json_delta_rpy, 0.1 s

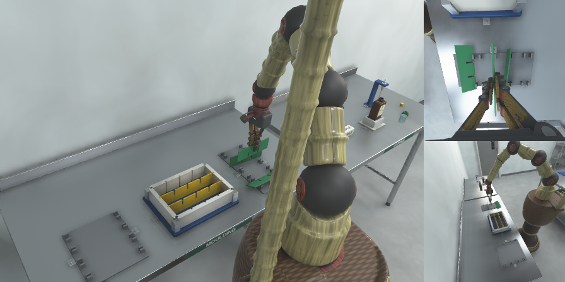R 621 -224 121, 1 0 -100, 98 20 1, 3. Base. Camera -391 543 1052, 70 -39 -59, -44 -89 6

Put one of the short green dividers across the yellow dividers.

{"arm": {"position": {"x": -2.6, "y": 8.6, "z": 5.5}, "rotation": {"roll": 0.0, "pitch": -0.1, "yaw": 3.3}, "grip": 0.00}}
